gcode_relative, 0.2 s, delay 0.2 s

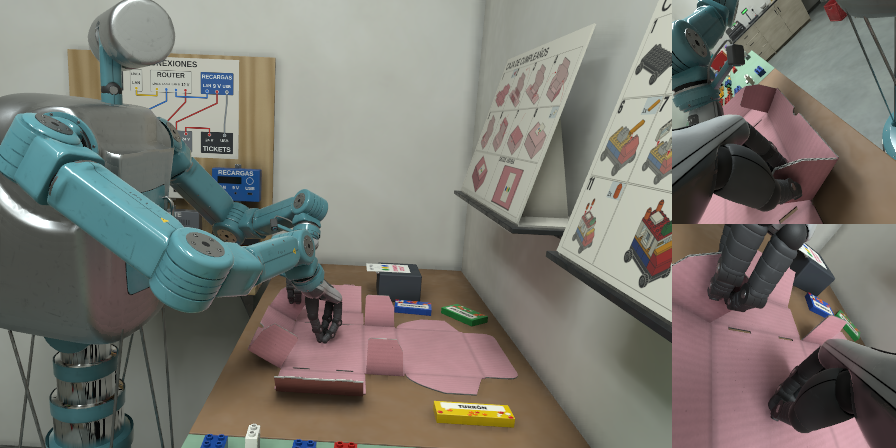R 489 10 16, -4 -4 -100, 71 71 -6, 0, tips 12 45 123, 20 49 124, 4 49 124. L 420 117 60, -3 0 -100, 1 100 0, 0, tips 15 -40 125, 19 -52 124, 4 -52 125. Base. Camera 532 -1022 450, -2 98 -19, 100 3 4

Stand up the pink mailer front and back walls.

T2 G91 G1 X10.3 Y-0.1 Z-3.1 A0.1 B3.8 C0.1 S0.0
T2 M100 (middle) -0.9 -1.0 0.5
